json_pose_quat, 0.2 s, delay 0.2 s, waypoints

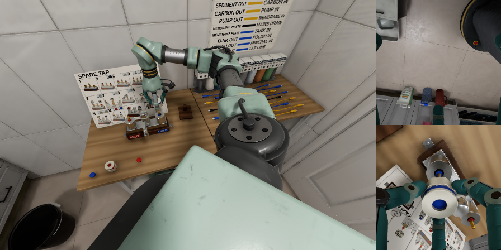R 470 -421 189, -2 1 -100, 26 97 0, 37, tips 0 -26 145, 23 14 146, -22 13 145. L 344 385 338, 0 0 -100, 0 -100 0, 142, tips 0 82 147, 71 -41 147, -71 -41 147. Base. Head -57 50. Camera 66 -65 650, 34 -54 -77, -84 -54 0
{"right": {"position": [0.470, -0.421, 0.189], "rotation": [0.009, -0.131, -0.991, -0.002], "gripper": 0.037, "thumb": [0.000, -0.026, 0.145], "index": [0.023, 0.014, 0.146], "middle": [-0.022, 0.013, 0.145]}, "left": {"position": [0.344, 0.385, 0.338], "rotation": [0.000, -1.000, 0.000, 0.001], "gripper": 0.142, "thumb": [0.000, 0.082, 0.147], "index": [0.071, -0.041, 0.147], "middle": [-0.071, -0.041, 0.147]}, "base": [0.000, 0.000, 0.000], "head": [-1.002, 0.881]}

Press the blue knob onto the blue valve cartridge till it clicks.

{"right": {"position": [0.471, -0.420, 0.179], "rotation": [0.009, -0.135, -0.991, -0.004], "gripper": 0.022, "thumb": [0.000, 0.000, 0.132], "index": [-0.012, -0.006, 0.122], "middle": [0.012, -0.004, 0.124]}, "left": {"position": [0.344, 0.384, 0.338]}, "base": [0.000, 0.000, -0.001], "head": [-0.999, 0.881]}
